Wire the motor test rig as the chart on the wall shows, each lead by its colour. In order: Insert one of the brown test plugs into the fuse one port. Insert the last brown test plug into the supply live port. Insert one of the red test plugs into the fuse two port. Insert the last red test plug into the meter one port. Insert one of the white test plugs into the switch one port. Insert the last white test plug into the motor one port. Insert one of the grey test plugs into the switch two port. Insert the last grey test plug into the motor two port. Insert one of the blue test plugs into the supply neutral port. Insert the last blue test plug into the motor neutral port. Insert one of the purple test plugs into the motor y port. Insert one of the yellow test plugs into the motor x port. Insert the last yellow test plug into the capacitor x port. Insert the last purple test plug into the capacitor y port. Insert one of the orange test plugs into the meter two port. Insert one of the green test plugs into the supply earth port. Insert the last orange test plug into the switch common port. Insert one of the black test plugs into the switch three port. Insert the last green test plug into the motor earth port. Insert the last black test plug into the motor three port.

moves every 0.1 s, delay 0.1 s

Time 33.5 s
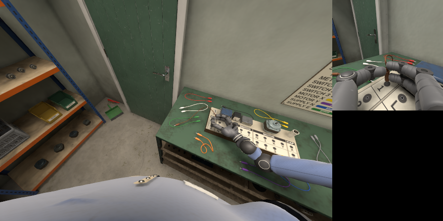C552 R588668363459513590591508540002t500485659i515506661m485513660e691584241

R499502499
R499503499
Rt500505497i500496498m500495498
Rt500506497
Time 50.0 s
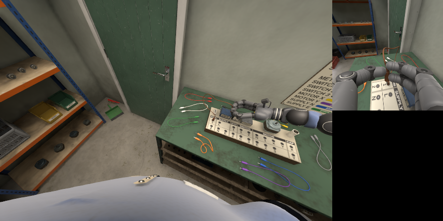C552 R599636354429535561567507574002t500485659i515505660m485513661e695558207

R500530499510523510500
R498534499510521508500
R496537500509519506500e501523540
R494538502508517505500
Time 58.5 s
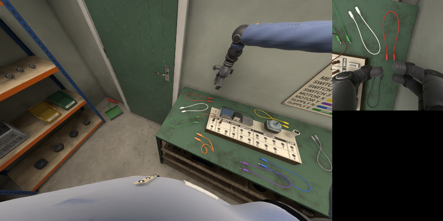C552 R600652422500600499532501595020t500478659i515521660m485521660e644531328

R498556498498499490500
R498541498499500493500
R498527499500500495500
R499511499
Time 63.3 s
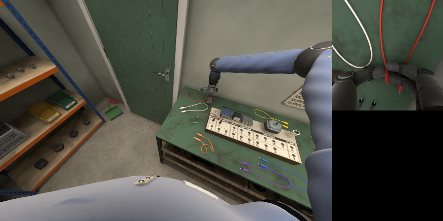C552 R596690422512599498522499597003t500485658i515505658m485514660e632551340

R499500498
R499497498m500495498
R499492498
R498486499t500504498m500495498
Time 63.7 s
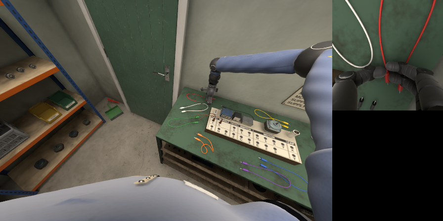C552 R596689421512599498522500597002t500485657i515505658m485514660e632551339

R498475500500495499500t500502499i500499500m500497499
R499463501499487497500e496475501
R498450501499482496500e495464500
R496440501499480496500e496458497
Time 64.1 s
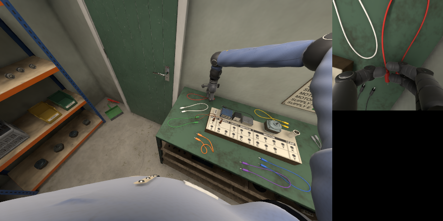C552 R596674422515599500505500600002t500485658i515505659m485514660e632539338

R497432499500479496500e498452493
R497427497500478495500t500503499m500496499e499452490
R495422497500478495500t500504498i500497499m500496498e499449486
R494418496500478496500m500495498e499448483
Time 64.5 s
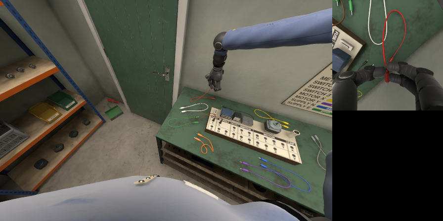C552 R595642421521597507472499596002t500485658i515505659m485513660e633515332

R493414496501477496500t500505498i500496499e500448479
R493416495502477496500t500506497i500496498m500494497e501451476
R493417495502477496500e501453474
R493420495502478496500t500506497i500496498e501458473
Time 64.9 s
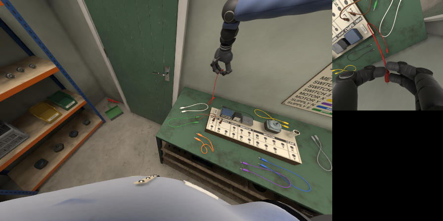C552 R593605420523596518440499580001t500485658i515505660m485513660e634492320

R492424496502478496500e502463473
R492431496502479497500e503469474
R492438497503480498500e505474474
R492449497503481498500e506481477
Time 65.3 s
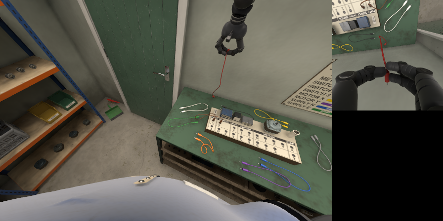C552 R590574419519594529417500556001t500485658i515505660m485513660e636476307

R494463498502485498500e505488484
R497482500501493499500
Rt500505498m500494498
R498500500t500503499i500498499m500496499
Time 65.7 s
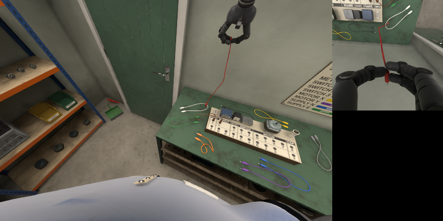C552 R588564419517593533410500544001t500485658i515505660m485513660e637472303

hold
hold
hold
hold
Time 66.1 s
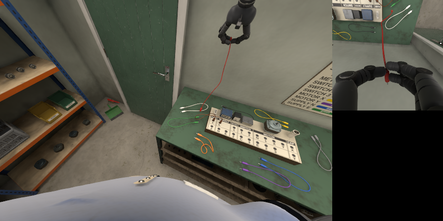C552 R588565419517593533410500544002t500485659i515505660m485513661e637472303

hold
hold
hold
hold
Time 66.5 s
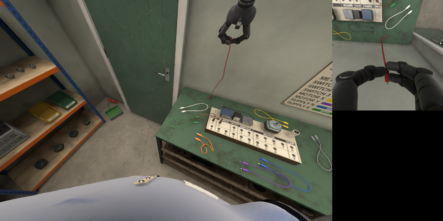C552 R588565419517593533410500544002t500485659i515505660m485513661e637472303

hold
hold
hold
hold
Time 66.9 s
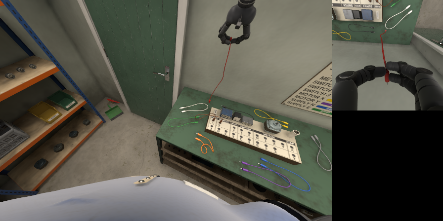C552 R588565419517593533410500544002t500485659i515505660m485513661e637472303

hold
R495498497
R491498494
R486498489e494492497
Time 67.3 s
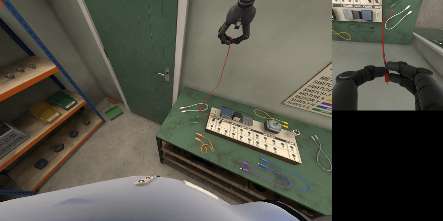C552 R587565418517593534410500544002t500485659i515505660m485513661e637472303

R482499485e489484494
R476498482t500504498e491487496
R471498479e494493499
R467499475e493495501
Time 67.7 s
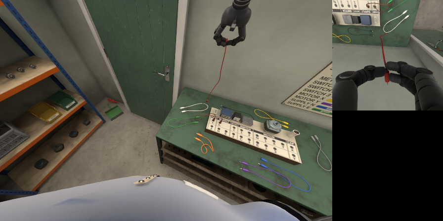C552 R577564410517592534410500544002t500485659i515505660m485513661e632465301

R463499472e491494501
R457499467
R452498464m500495498e489498508
R449498461m500496498e486497509
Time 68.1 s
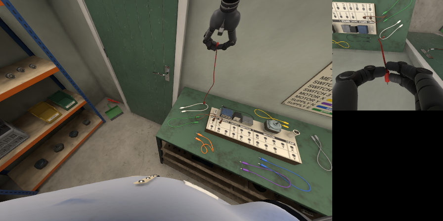C552 R559564397517592534410500544002t500485659i515505660m485513661e627462302

R449500460m500495498e481492508
R454505460497503501500t500505497i500497498m500495497e479493509
R459512460495507503500t500506497i500496498m500494497e481499513
R468523462490513506500e489509518
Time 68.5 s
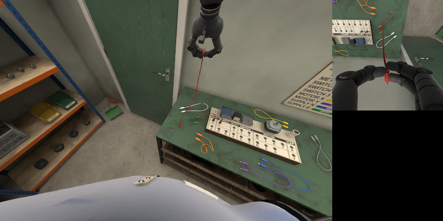C552 R539568379517594531413500549001t500485659i515505660m485513661e617458306

R478530466486519509500t500507497e501521522
R490536469484525513500i500495497e521535521
R499539472483529516500m500493496e540546515
R509538476485529518500t500507496e556555506
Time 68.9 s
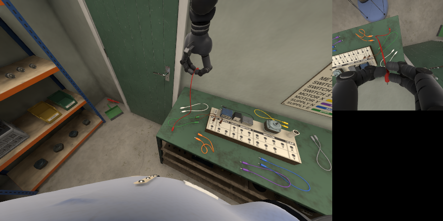C552 R534583364506600505436499577001t500486659i515504660m485513661e624471313

R514536480487527518500e566560495
R517533482489526518500e568562485
R519529487492524517500e567559474
R520527489494522517500e564558466
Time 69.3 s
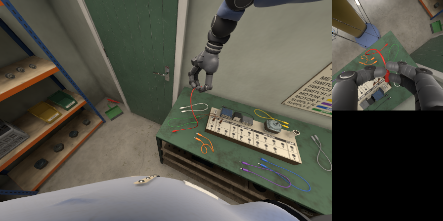C552 R540598357479597493470500595001t500486659i515504660m485513661e651495307

R521526490495521517500e561558459
R522525492497520516500t500506497i500496498m500494497e556555453
R523524494498520515500t500505497
R523523494499519515500t500506497
